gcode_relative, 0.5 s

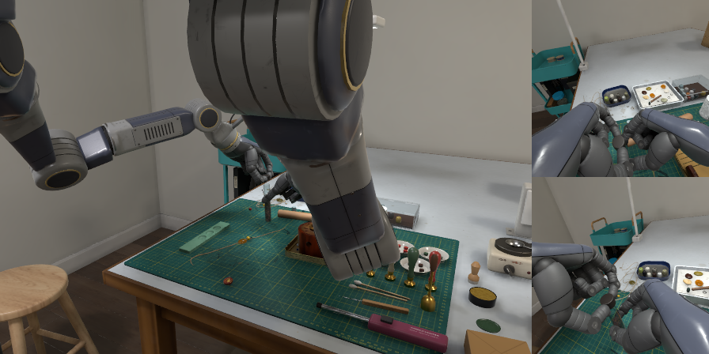R 639 99 73, -9 74 -67, 99 14 2, 2, tips 15 35 124, 16 60 125, 7 45 63, -10 43 56, -22 42 51. L 640 101 111, 7 -47 -88, -99 -14 0, 6, tips 18 -32 106, 18 -61 107, 6 -45 63, -10 -43 56, -22 -42 51. Camera -166 -333 401, 84 46 -29, 48 -88 0

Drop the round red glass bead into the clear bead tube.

T1 G91 G1 X0.4 Y0.0 Z0.1 A0.0 B0.0 C0.0 S0.0
T2 G91 G1 X0.0 Y0.3 Z6.7 A0.0 B0.0 C0.0 S0.0
